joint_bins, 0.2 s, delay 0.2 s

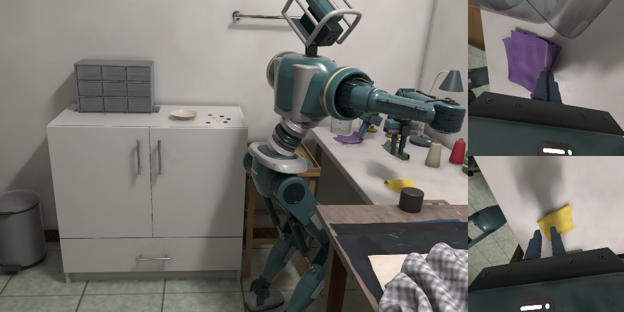R joints 85 65 -89 138 85 -89 1, 303 -221 891, 0 -1 -100, 95 -30 0, 19. L joints 85 28 -109 58 -78 90 -76, 514 255 793, -35 11 -93, 90 -25 -36, 3. Torso joints 344. Base. Camera -842 -1400 1416, 36 87 -35, 93 -37 4

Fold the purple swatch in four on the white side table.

128 128 128 128 128 128 128 43 127 129 130 124 133 128 143 8 128 128 128 128
